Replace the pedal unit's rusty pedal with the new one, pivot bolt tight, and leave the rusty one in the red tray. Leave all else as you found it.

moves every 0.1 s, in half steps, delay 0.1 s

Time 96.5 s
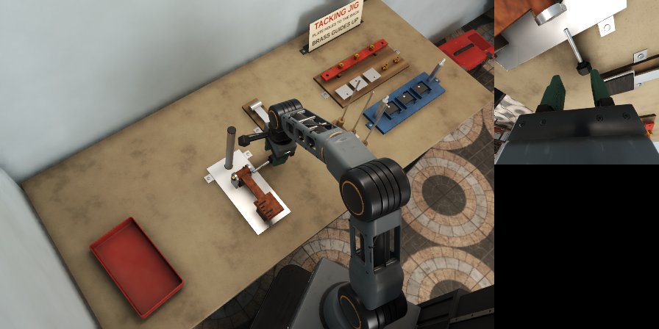C562 R538757393500600499468501595044e568666327

R486478456499566499500
R484482454497568500500
R482484454500568500500
R479486451500568500500
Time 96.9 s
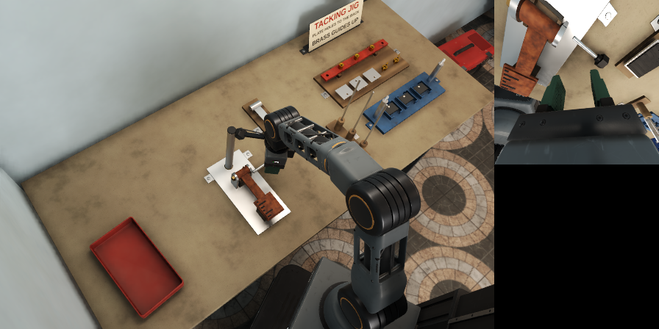C562 R535753384500600500515500599044e569662320

R476490451500568500500
R473496448499568499500
R469498447499566499500
R468502451500558500500
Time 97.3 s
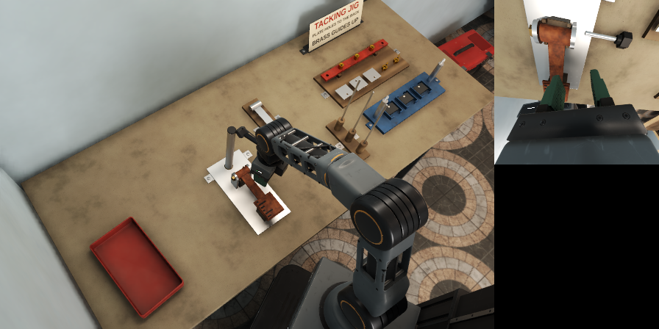C562 R530751374501600500559500580044e570659313

R473506460500548500500
R484504477499530501500
R495502491
hold
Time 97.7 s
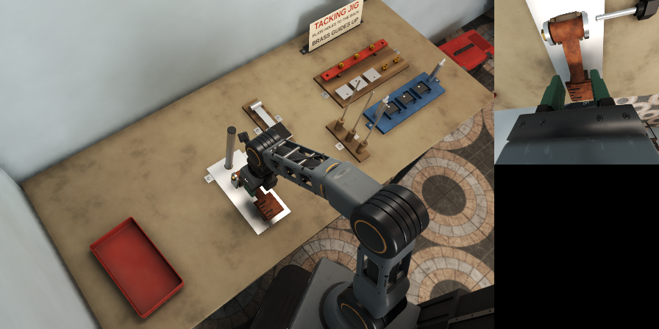C562 R525752367501600500580500560044e569658310

hold
R500518500500500500496
R501536501
R500540503
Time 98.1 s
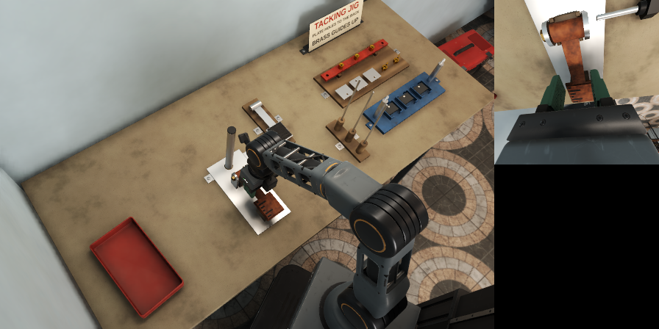C562 R525754367500600499580500560044e569658310

R501532501
R500522500501500501500
R500516500
R500508500
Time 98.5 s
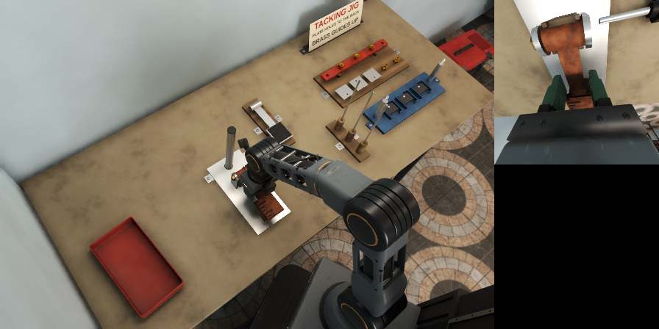C562 R525760367500600500580500560040e567660313

hold
hold
R500500500500500500460
hold
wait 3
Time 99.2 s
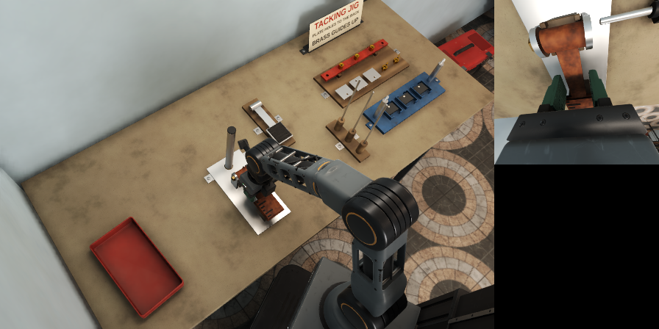C562 R525761367500600500580500560036e566660313

hold
hold
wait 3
R499486501
R500472500
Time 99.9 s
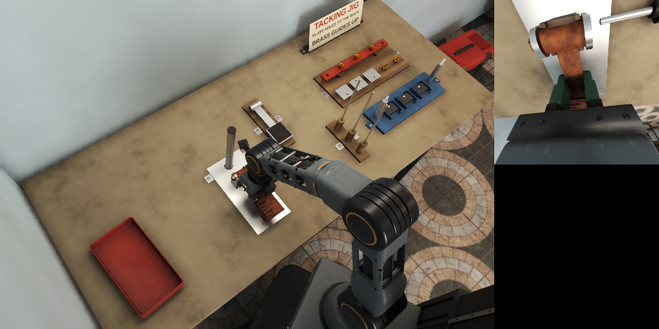C562 R525761367500600500580500560024e566660313

R500460500
R499452499
R487442493
R471442478500498500500
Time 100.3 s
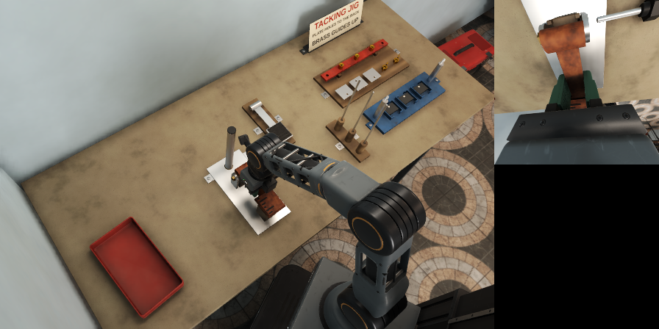C562 R525754367500600500580500560024e569659310

R438464457
R409492438501496501500
R390508427
R389512423501496501500
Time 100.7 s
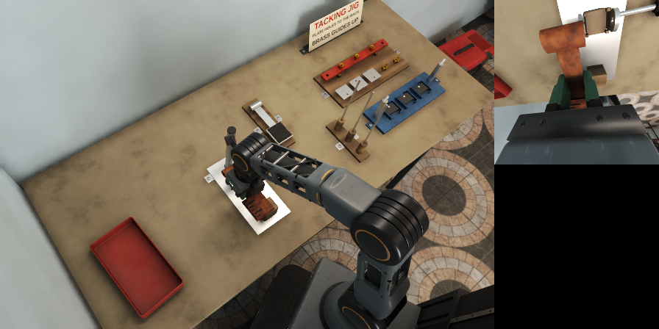C562 R513746360500600501579500561024e567658307

R388514424501496501500
R388514424501496501500
R388514424500496503500
R391514424500496503500
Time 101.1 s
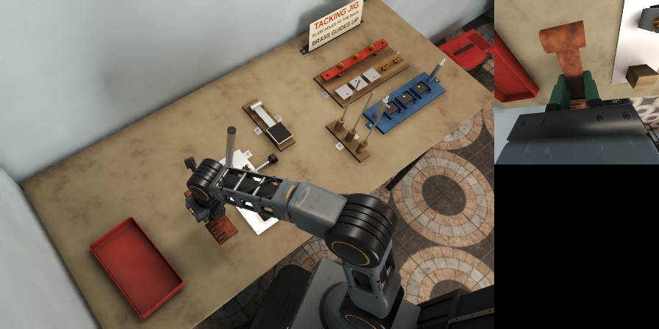C562 R490749345499600502578499563024e556661306

R391514424
R391516424501496501500
R389522426503496503500
R395526429
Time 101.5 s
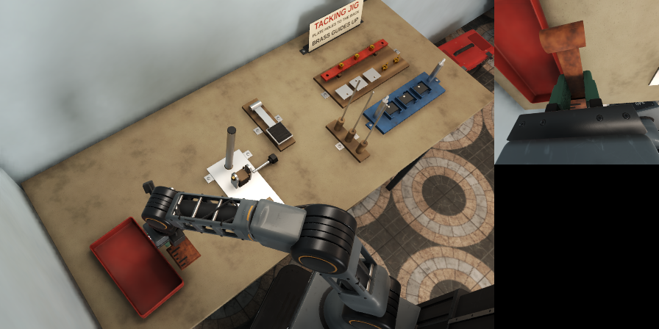C562 R467752330498600503576499565024e542669304

R413532442500498503500
R438536457
R468524478
R489510494500498500500
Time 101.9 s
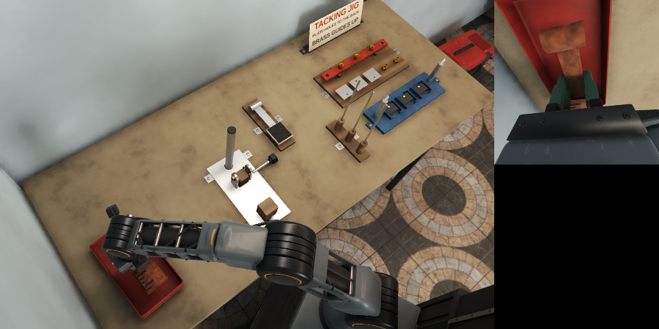C562 R448758318497600504575499566024e528679300

hold
hold
R500498500
hold
R500512500
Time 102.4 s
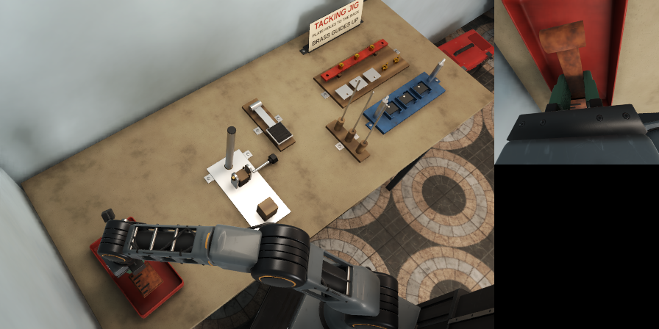C562 R447760317497600504574499567024e527681300

R501540504500502503500
R503556506
R504550504
R501534501500502500500
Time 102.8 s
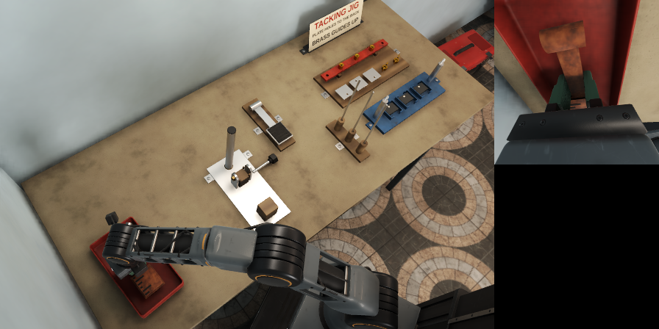C562 R447768318496600504575500566024e525683301

R501524501
R501512501
hold
hold
R500498500
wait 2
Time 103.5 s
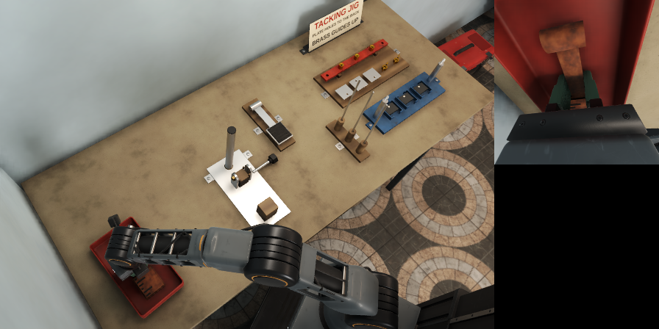C562 R447772318496600504576500565024e524684301

hold
hold
R500500500500500500518
hold
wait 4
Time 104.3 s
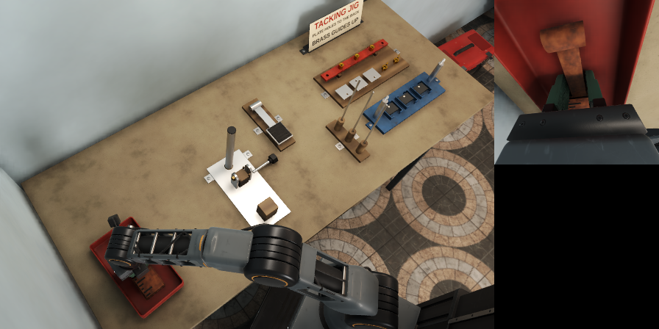C562 R447772318496600504576500565035e524684301

R500494500500500500507
R501470501
R507440504
R524414516499500501500
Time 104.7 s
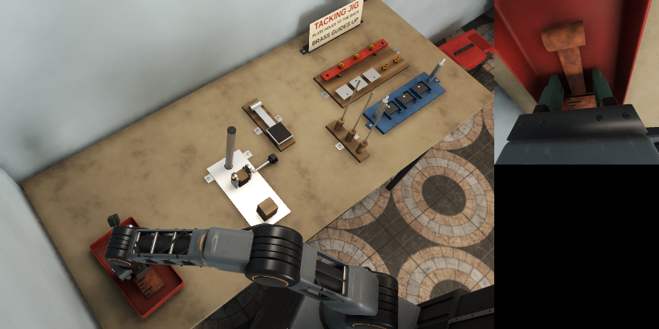C562 R447770318496600504576500566049e525683301

R547410530
R575434550499504499500
R597466565497504497500
R610486573497504497500
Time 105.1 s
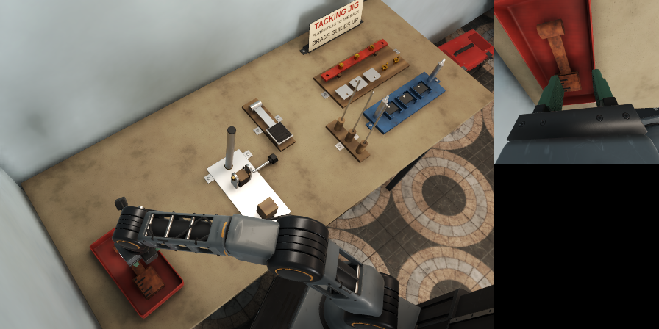C562 R456753323496600504576501565049e535673302

R612488573497504497500
R612488573
R611490574499504496500
R609490576499504496500
